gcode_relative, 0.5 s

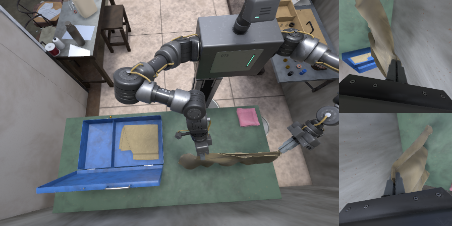R 571 -205 555, 56 15 -82, -82 0 -57, 3. L 565 143 567, 46 -57 -68, 83 0 56, 2. Base. Camera 636 -332 1333, -34 -1 -94, 6 100 -3

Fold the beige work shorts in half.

T1 G91 G1 X0.0 Y0.0 Z0.0 A0.0 B0.0 C0.0 S0.0
T2 G91 G1 X0.0 Y0.0 Z0.0 A0.0 B0.0 C0.0 S0.2
